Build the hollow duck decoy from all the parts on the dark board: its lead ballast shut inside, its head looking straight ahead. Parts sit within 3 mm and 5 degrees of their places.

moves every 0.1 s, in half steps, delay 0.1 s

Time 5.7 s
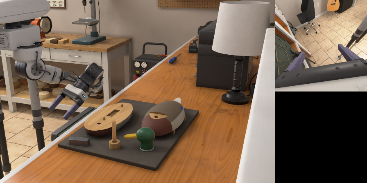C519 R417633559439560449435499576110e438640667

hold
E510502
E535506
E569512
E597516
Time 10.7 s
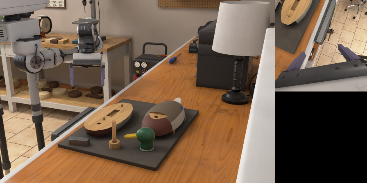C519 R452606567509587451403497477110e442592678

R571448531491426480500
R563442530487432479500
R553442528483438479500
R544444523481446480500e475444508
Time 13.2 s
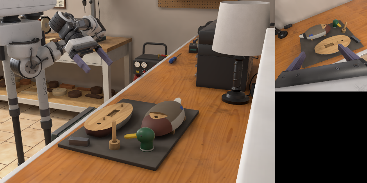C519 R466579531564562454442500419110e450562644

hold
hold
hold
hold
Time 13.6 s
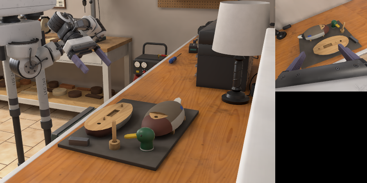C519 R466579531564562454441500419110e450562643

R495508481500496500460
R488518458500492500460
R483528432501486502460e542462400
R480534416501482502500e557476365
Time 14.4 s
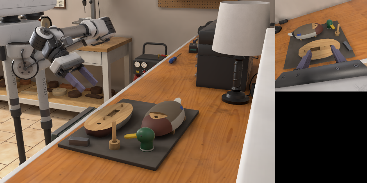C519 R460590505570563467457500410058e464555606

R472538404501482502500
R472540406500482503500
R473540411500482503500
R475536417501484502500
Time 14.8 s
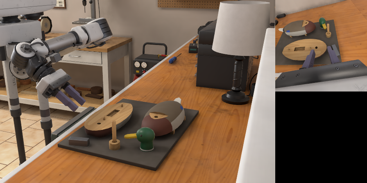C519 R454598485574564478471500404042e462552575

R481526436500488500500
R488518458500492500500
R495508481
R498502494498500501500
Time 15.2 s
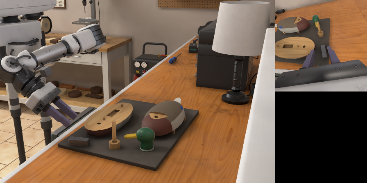C519 R451604472575564485479501402042e458555556

hold
hold
hold
R509514495
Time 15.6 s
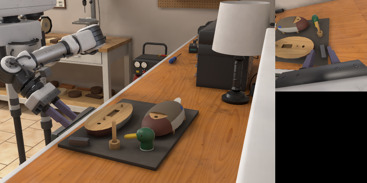C519 R451604472575564484479500402042e457556556

R518530493
R521542493500502500500
R519544495
R515536496
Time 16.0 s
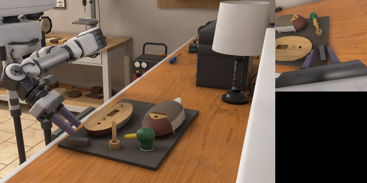C519 R454610471575564483478500402042e459558556

R510526497
R507520499
R504514499
R503508497
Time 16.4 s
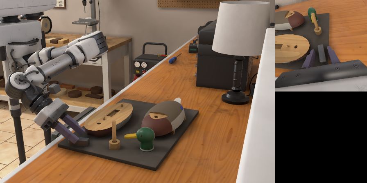C519 R456615471575564483478500402042e460562556

hold
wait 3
R501500502500500500470
hold
R500500500
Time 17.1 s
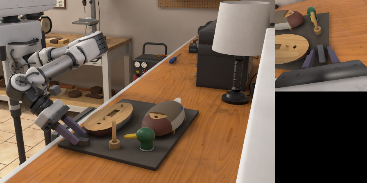C519 R457616470575564483478500402042e460562556

hold
hold
hold
hold
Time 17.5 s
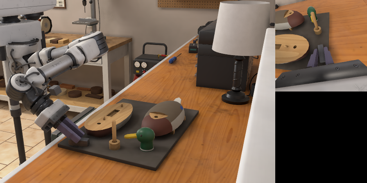C519 R457616470575564483478500402020e460562556

hold
R500490500
R500470500
R503450503500504500500
R505440506498512501500
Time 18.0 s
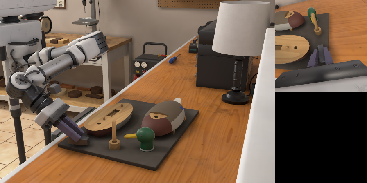C519 R457614470575564483478500402020e460561556

R510438512498522501500
R517436520496530501500
R520446525497536503500e529504592
R520464525497538503500e538540590
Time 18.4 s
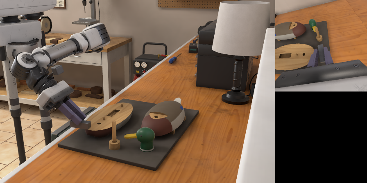C519 R459601473571565472464499407020e462555568

R522484523497538503500e534550589
R520496525498538504500e522540590
R519498526498538504500
R517498527498538504500
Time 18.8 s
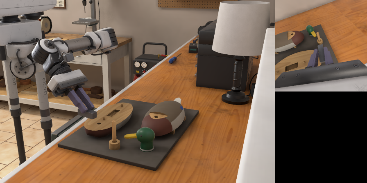C519 R463597478558566452439496421020e468563587

R519500526498538504500
R519500526497538505500
R517500527497538505500
R516498529498538504500
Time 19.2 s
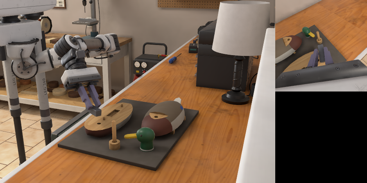C519 R467597484539567437420492441020e469573606

R516498529500538503500
R516500529501538504500
R514500530501538504500
R514500530501538504500
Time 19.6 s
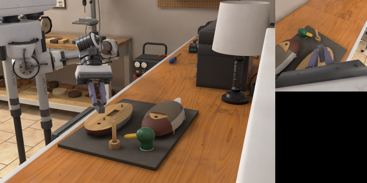C519 R470597490518568429407489466020e468582618

R515500531501538504500
R515500531501538504500
R515500531501538504500
R514500533501540504500
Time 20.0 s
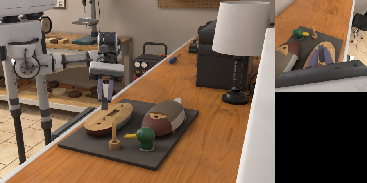C519 R473597496495568427401485492020e467591622

R514502533501540504500
R514508533501538504500
R514516533503536503500
R514524533503536503500
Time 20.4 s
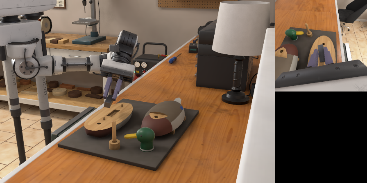C519 R476597503473568432404482520020e467598620

R512524527501530502500
R510518518501520502500
R506510511501512502500
R502506506
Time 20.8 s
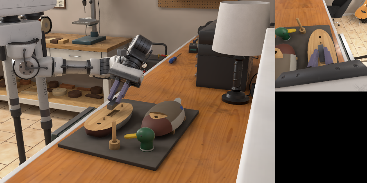C519 R479602508459568440410480539020e468601617

R500502503500502500500
hold
R500498500
hold
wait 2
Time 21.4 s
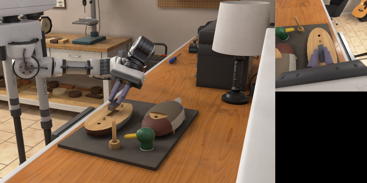C519 R479603510456569442412479542020e468601616

R496506501497500500500
R494514502494500502500
R496518501
R500516500
R500512500
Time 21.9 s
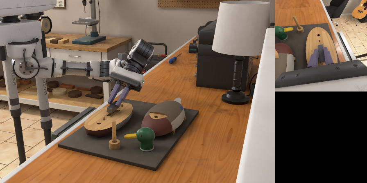C519 R478606510455567440412479543020e467605617

R500508500
R502504499497498497500
R502502496495498494500
R499502498487500487500
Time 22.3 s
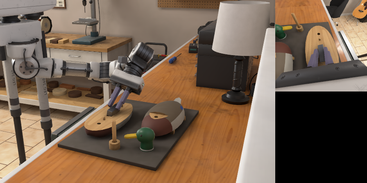C519 R478608509456567440412480543020e467606618

R497504503480500482500
R497506505480500482500
R499508506486500486500
R498506504
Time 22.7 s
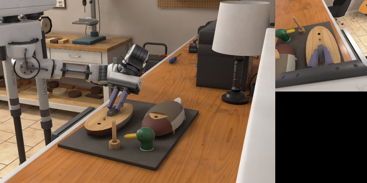C519 R478609510464564432410495544020e464611622

R498506501497500497500
hold
hold
hold
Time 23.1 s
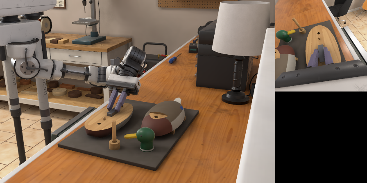C519 R478610510466563430410501544020e463614624

R500502500500500500516
hold
hold
hold
hold
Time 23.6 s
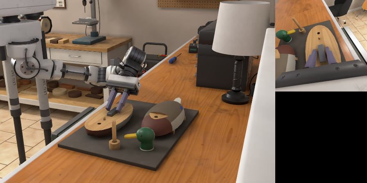C519 R478610510466563430410500544036e463614624

hold
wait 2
R505480506500500500540
R510458510502500499540
R523438497504500499540
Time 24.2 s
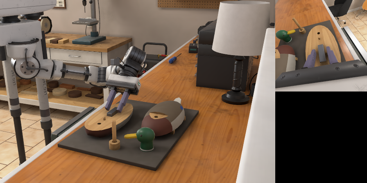C519 R478609510466563430410500544036e463613624

R536432478507500496540
R558450457512500493540
R575478443518500490540
R583496437521500491535
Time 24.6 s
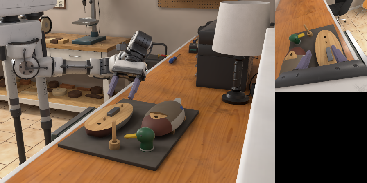C519 R486597506468568434410500544075e468599616

R586504437520500489500
R583510440520500489500
R576514445518500490500
R557518459514498491500
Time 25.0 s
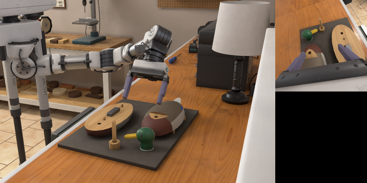C519 R504597494473579445411500545110e472585594

R537520475508498494500
R520514489
hold
R502502499
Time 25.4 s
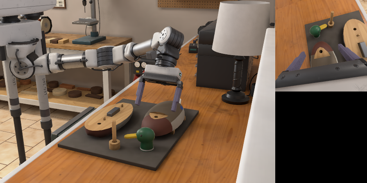C519 R513600488476583450410500544110e471580581

hold
hold
R506520501502500499500
R508540501
R507552502
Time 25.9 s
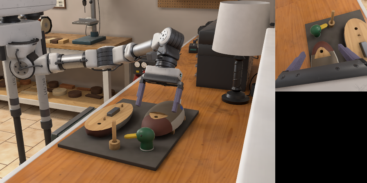C519 R514601487477584451410501544110e471581581

R504554502502498499500
R503546500
R500536500500500500500
R500526500
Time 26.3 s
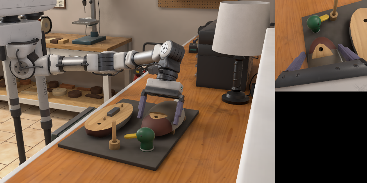C519 R515612488477584451410501543110e472587583

R501520502
R501510502
hold
R502502499
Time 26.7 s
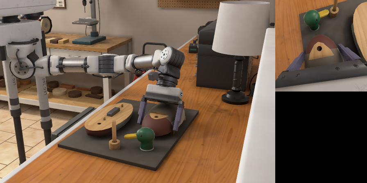C519 R515616488477584451410501544110e472589584

hold
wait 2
R500500500500500500460
R500500500500500500460
R500500500500500500460
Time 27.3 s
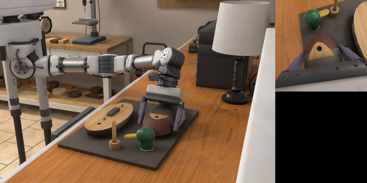C519 R515616488477584451410501544109e472589583

R500500500500500500490
R500500500500500500490
R500500500500500500490
R500498500497500497500
R500492500494500489500
R498488501489500480500
